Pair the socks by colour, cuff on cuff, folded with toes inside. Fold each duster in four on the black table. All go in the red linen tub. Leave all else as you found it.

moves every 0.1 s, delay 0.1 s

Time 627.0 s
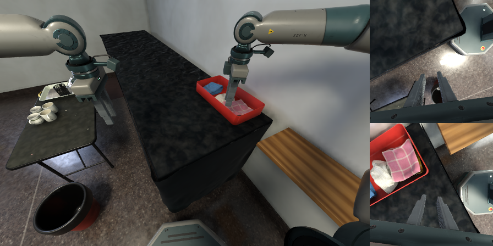C546 R546588366502600502484502401031e618515319 L431587339500600500515500401033e362514291 E494546

R484493473498475501503e496496501 L517493503501516500500
R485493474498475501500 L516493503501516500500
R485492474499475500500 L516494503500516500500
R484492474499476500500 L516494502500516500500
R485493475499477500500 L516495502500515500500e512496510
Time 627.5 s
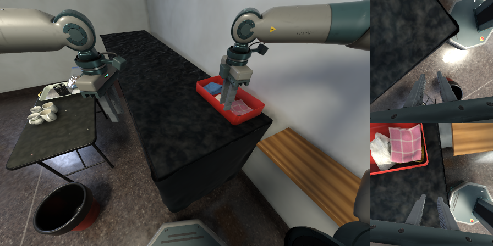C546 R540585355500600501521501402034e617514319 L438585340500600500491500400033e366513295 E494546

R489495481499483500500 L511496501500511500500
L507497501
hold
hold
L500499499
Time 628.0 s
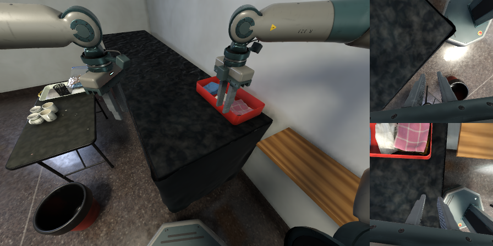C546 R536584350500600500538500408034e616513320 L442583341500600500480500402033e369512297 E494546

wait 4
L499500499
hold
hold
B500500499
B500500493
B499499485
B499499477
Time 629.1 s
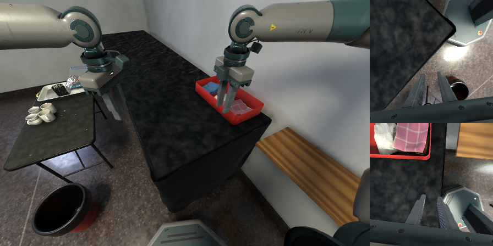C546 R536584350500600500538500407034e615513321 L442584341500600500480500402033e369512297 E494546

B499499470
B498498462
R500499499 L500499499 B498498454
B497498447
B497498441
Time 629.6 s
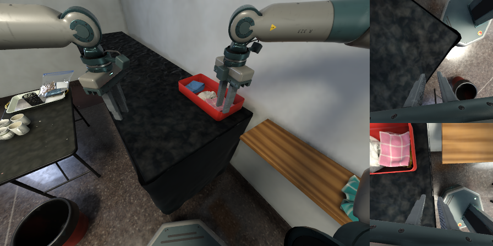C546 R536584349500600500538500407034e616513320 L442584341500600500480500402033e369512297 E494546

B497497435
B497497430
B497497425
B496496421
B496496418
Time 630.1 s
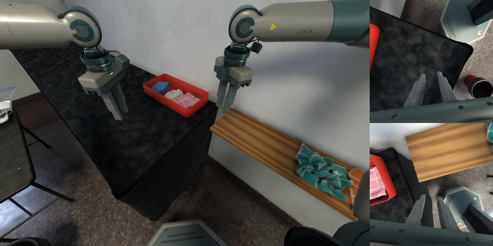C546 R536584349500600500538500407034e613513323 L442584341500600500480500402033e366512293 E494546

B496496416
B496497414
B496497413
B496496413
B496496413
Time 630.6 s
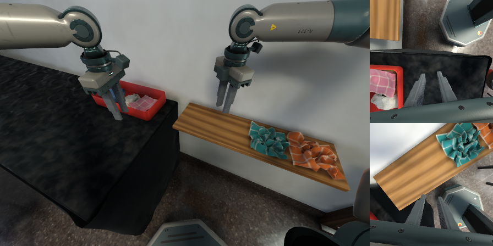C546 R536584349500600500538500407034e616513320 L442584341500600500480500402033e369512297 E494546

B496496414
B496497416
B496497420
B496497423
B496497427
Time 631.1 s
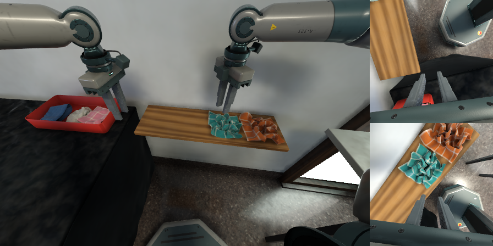C546 R536584349500600500538500407034e613513323 L442584341500600500480500402033e366512294 E494546

B497497432
B497497438
B498497444
B498498451
B498498458
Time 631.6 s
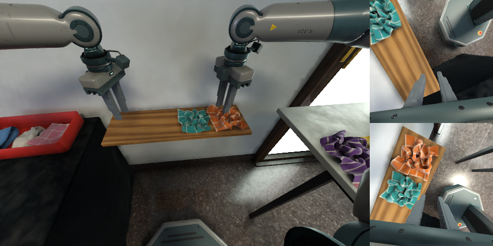C546 R536584349500600500538500407034e614513322 L441584341500600500480500402033e367512295 E494546

B498499465
B499499472
B499499480
B499499489
hold
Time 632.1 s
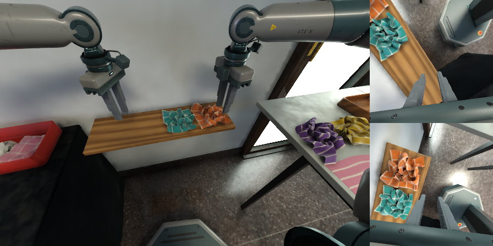C546 R536584349500600500538500407034e616513320 L442584341500600500480500402033e369512297 E494546

hold
hold
hold
hold
R492508503500493500500 L504502501500499500500
R484517508500486500500 L507506503500497500503
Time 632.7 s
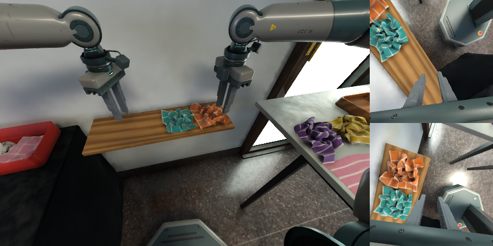C546 R536584349500600500538500407034e616513320 L442584341500600500480500402033e369512297 E494546

R477525512500479500500 L510509505500496499500
R475527514501477501500 L511511506500496499500
R475527513501476501500 L512510506500496499500
R476526512501476501500 L512510506501496499500
R478526511501476501500 L512509506501496499500
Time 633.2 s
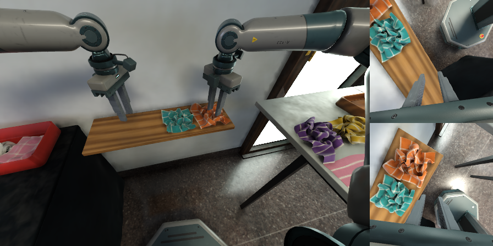C546 R529592354500600500559500419034e609518326 L445587343500600499484499401036e371513300 E494546

R479525510500476501500e479517516 L512510506500496499500
R480525510501476501500e481516514 L512510506500496499500
R482524509501476501497 L513510506500496499500
R483523508501476501500 L512510506501496499500
R485522508501477501500 L512510506501496500500
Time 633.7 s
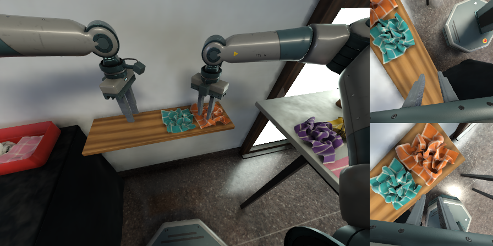C546 R521602358499600500582501442031e602524332 L449591345502600500489500401036e375515304 E494546

R486522507500477501500 L512510506500496500500
R488521507500477501500 L512510506500496499500
R490521506500476501500 L512510506500495499500
R492520505501476501500 L512510506500495499500e511503510
R494519504501476501500 L512510506500495499500
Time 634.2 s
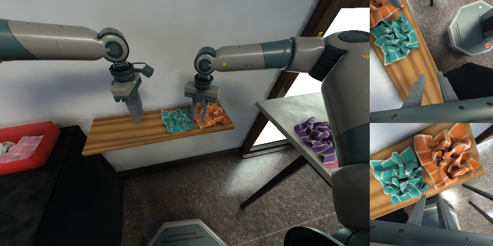C546 R516610361498600500595502467031e597531336 L454595348502600500494500400036e378516308 E494546

R495519503501477500500 L512510506501496499503
R497518502501483500500 L513510506501496499500
R498518501 L512510506501496499500
R500517500 L512510506500496499500
R500516500 L512510506500496499500
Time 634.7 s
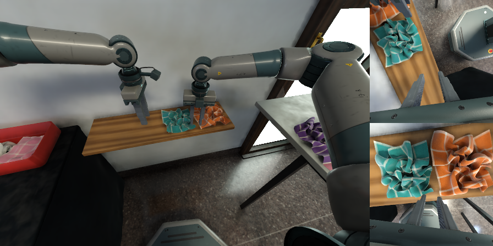C546 R513619363497600500600503497031e595537338 L459600351503600500501500400039e382518311 E494546

R500515500e497508502 L512510506500496500500
R499514501e497508502 L512510506500496500500
R499512502e496506502 L512510506500496499500
R499511503 L512510506501496499500
R498510504 L512510506501496499500
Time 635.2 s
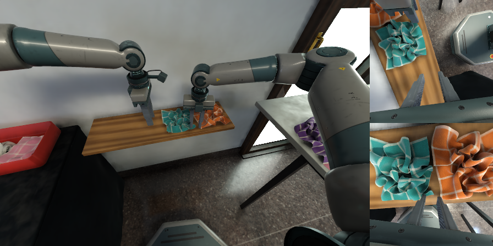C546 R513625363497600500600503498031e594540338 L463604353504600500506500400039e387520315 E494546

R498510504 L511510506501496499500
R498509504 L508507504
R499508503 L505504502500498500500
R499506502
R499505500
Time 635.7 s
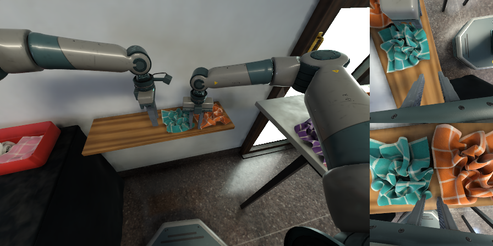C546 R513628365497600500600503498031e593542339 L467607356505600501511500401039e390522317 E494546

hold
hold
hold
R500503499500500500495
hold
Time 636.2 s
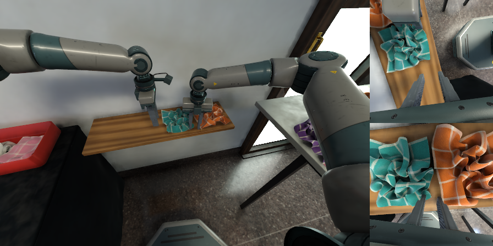C546 R512629366497600500600503498031e593543339 L467607356505600501512500401039e390522318 E494546

R500502499
hold
R500502499499500500495
R499502499
R499502499499500499496
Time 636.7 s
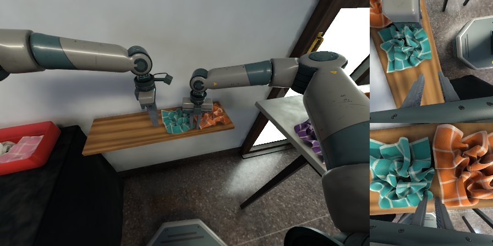C546 R512629366497600500600503498021e593543339 L467607356505600501511500401039e390522318 E494546

R498502499
R497502499500500499496
R496502499
R496502499500501500496
R496502499
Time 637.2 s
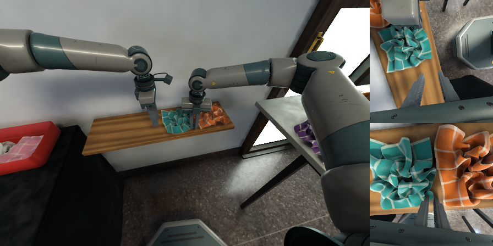C546 R511629366497600500600503498008e592543340 L467607356505600501511500401039e390522318 E494546

R497503499500500500497
R496503499
R497502498500500499505
R498502498500500499495
R498502498
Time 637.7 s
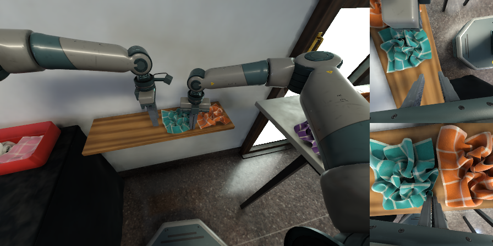C546 R509629366497600501600503498004e591543340 L467607356505600501511500401039e390522318 E494546

hold
hold
R500503499499500500500
hold
hold
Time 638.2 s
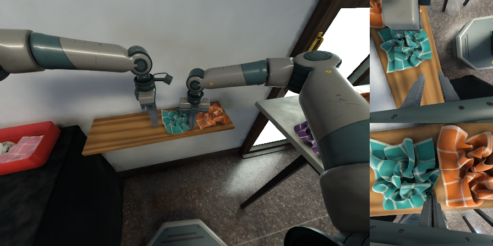C546 R509629366497600501600503498002e590543340 L467607356505600501511500401039e390522318 E494546

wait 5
L500499500
hold
hold
L503505506500499500493
L506510512500498501485
L509515516500497501500e518508512
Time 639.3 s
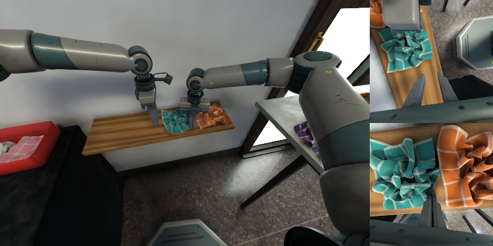C546 R509629366497600500600503498002e590543340 L468608357505600501512500401024e390522318 E494546

L510516517500496502492
L509516517500496502500
L508515515500496502493
L507515514500496502500
L507515511500497502492
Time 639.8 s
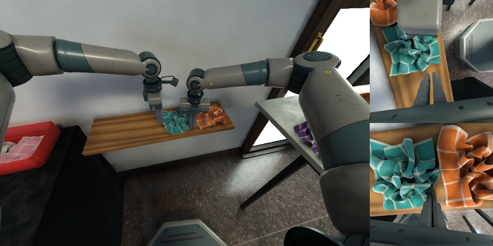C546 R509630366497600500600503498002e590543340 L471614363502600500517500401008e397525322 E494546

L506515509500497502500
L505514507501497501500
L505514504501497501500
L505515503
L504515502500499500500
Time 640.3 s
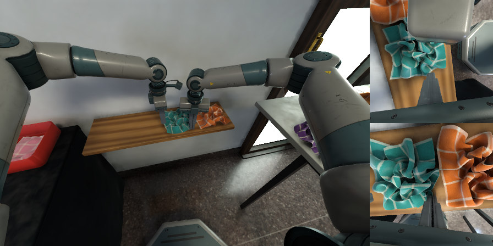C546 R509630366497600500600503498002e590543340 L473620367500600500521500402000e402529325 E494546

L504515501
L503514501
L503514500e507508504
L502512500
L502511500
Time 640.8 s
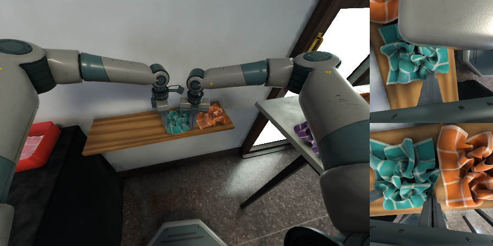C546 R509630366497600500600503498002e590543340 L475626367500600500521500402000e404533327 E494546

L501509500
L500508500
L500506500
L500504500
L500503499
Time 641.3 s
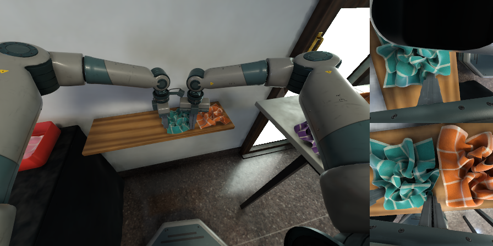C546 R509629366497600500600503498002e590543340 L475630367500600500521500402000e405534327 E494546

L499502499
L498502499
L497502499
L496502498
L494502498
L493502498
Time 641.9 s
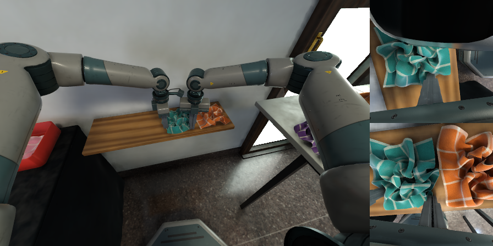C546 R509629366497600500600503498002e590543340 L475630367500600500521500402000e405535327 E494546

L492502498
L491502497
L490502497
L489502496
L487502496
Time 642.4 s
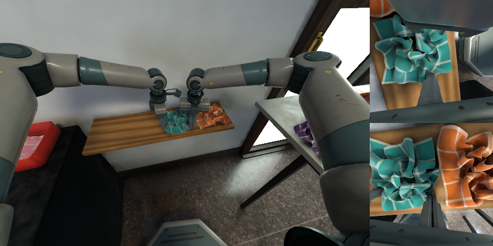C546 R509629366497600500600503498002e590543340 L472630367501600500521500402000e402535326 E494546

L486502496
L485502496
L485502496
L484502496
L483502496e489499495
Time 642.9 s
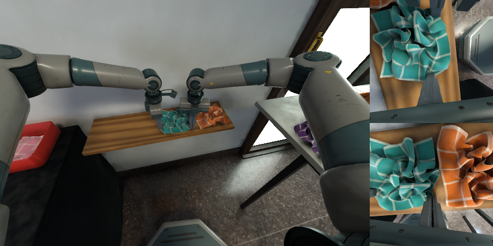C546 R509629366497600500600503498002e590543340 L467630366501600500522500402000e398535325 E494546

L482502496
L481502495
L480502495
L479502494
L478502495
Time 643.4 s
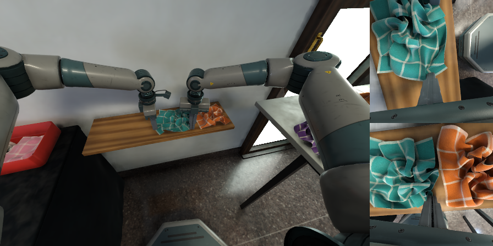C546 R509630366497600500600503498002e590543340 L461630365501600500522500402000e393534322 E494546

L477502495
L476502495
L475502494
L475502494e485500491
L474502493
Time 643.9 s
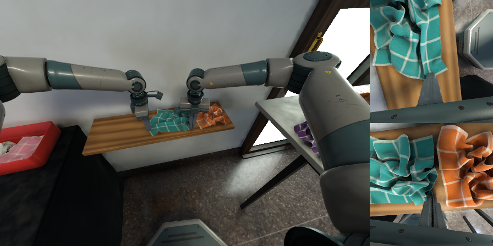C546 R509630366497600500600503498002e590543340 L453630364501600501521500402000e386534319 E494546

L475502494
L480502494
hold
hold
hold
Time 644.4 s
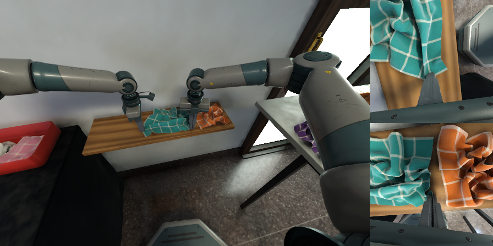C546 R509630366497600500600503498002e590543340 L445630362501600501522500402000e380534315 E494546

hold
L499501499500500501510
L499495499500501501507
L499488499500502501505
L500482499500503500500
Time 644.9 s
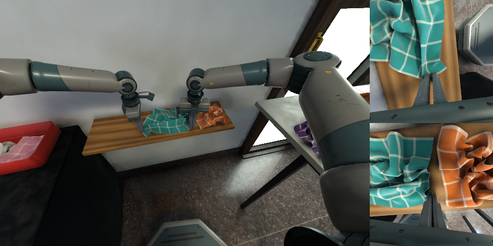C546 R509630366497600500600503498002e590543340 L445629362500600501521500402004e380533314 E494546

L500480498500503500508
L501483498500503500500
L501487497500504500504
L502492497500507500500
L503495496500511500505
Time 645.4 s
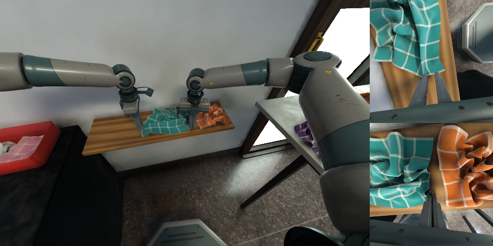C546 R509630366497600500600503498002e590543340 L445623361500600501518501402019e379531313 E494546

L506498493501515500500e502498501
L508500491501517500504
L511501488502517500500
L512501486501517500505
L514501484501517500500
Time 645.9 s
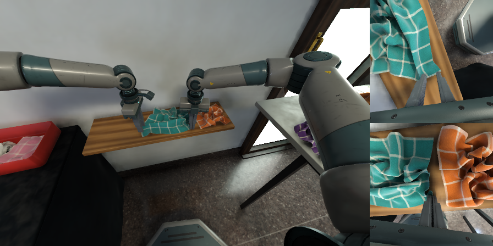C546 R509630366497600500600503498002e590543340 L447623358500600502497502400033e379530313 E494546

L515502484501516500500
L512502488501512500500
L507501492
hold
hold
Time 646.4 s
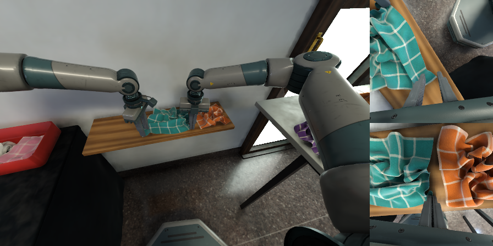C546 R509630366497600500600503498002e590543340 L452624354501600503480503402033e380530314 E494546

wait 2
L497501499500503500500
L494503499500506500500
L492505499500508500500
L492507499500509500500
L493508499500509500500
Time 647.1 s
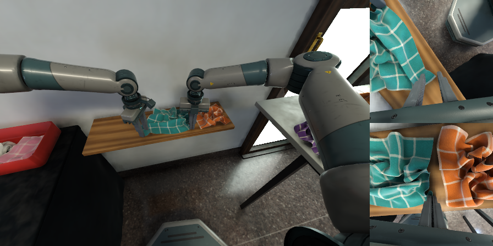C546 R509630366497600500600503498002e590543340 L450624353501600503475503403033e379531313 E494546

L495508500500509500500
L497509500
L499510500
L500510499
L500509499e504502503
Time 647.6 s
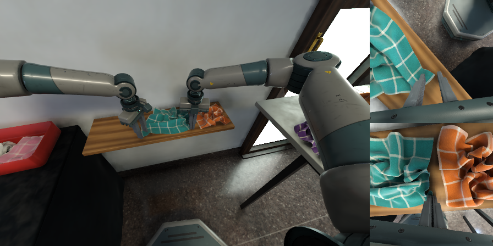C546 R509630366497600500600503498002e590543340 L448628353501600503466503406033e377533313 E494546

Le503500502
hold
hold
L500501500500500500495
hold
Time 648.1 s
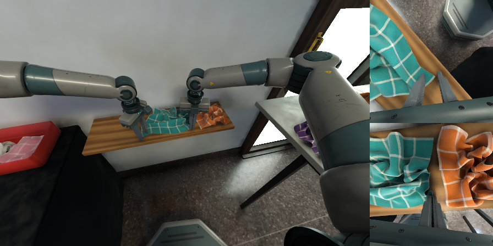C546 R509629366497600500600503498002e590543340 L448630354501600503465503406033e377533313 E494546

hold
hold
L500501500500500500494
L501501501
L501502501500500501496
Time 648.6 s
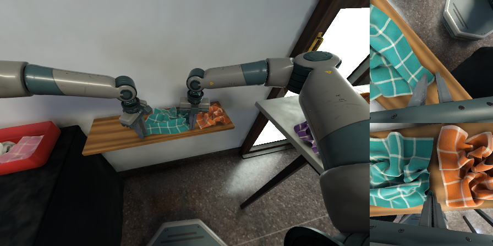C546 R509629366497600500600503498002e590543340 L449630354502600503465504406022e377533313 E494546

L501502502
L501502503500500500495
L502502504
L502502504499500500497
L502502504
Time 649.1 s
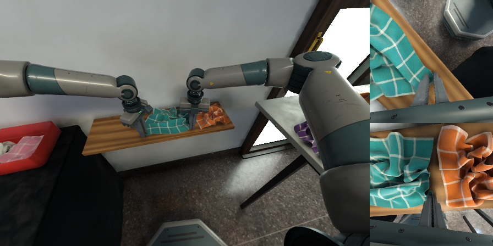C546 R509629366497600500600503498002e590543341 L449630355501600504465504406010e378533314 E494546

L502502504500500500497
L501502504500500500500
L501502503500500500504
L501502502500500500495
L501502502
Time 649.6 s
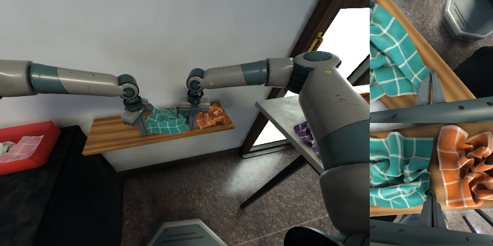C546 R509629366497600500600503498002e590543341 L450630357501600503465503406005e379534314 E494546

hold
hold
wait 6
R499498500499507501500 L500497501500499499500
R499494501497515502500 L500493503500499497500
R498488502496521504500 L499488504500498495500
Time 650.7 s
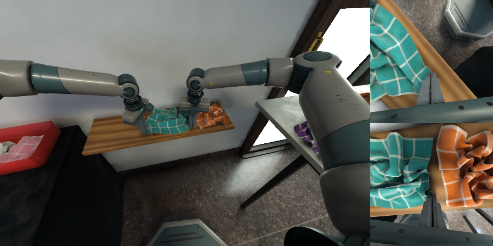C546 R509629366497600500600503495001e590543340 L450629357502600503465503406002e380534314 E494546

R498483503496524504500 L499483504500498494500
R498479503497525504500 L499480503500498494500
R498478503497525504500 L499478502500498495500
R498478503496525505500e506490497 L499477503500499495500
R499477502496525505500e508489496 L499476503500499495500
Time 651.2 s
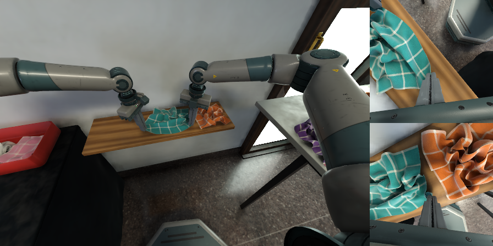C546 R508624367492600497594507467001e592542339 L449624358508600503468505405002e376533311 E494546

R499475502496526505500 L498475502500498494500
R498473502496526504500 L498474502500498494500
R498472502496525504500 L498473501500498494500
R499472502496525504500 L498472501500498494500
R500471502496525505500 L499471501500498495500e492492491
